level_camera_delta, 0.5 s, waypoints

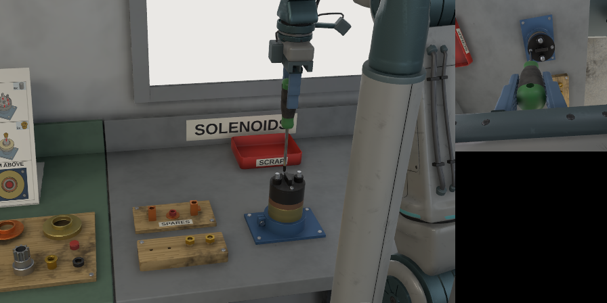R 132 446 1070, 0 100 0, 13 0 -99, 31. Base. Camera 730, 1 47 88, 100 -3 0

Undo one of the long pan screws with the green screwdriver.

R501508500501527500490 B500500500
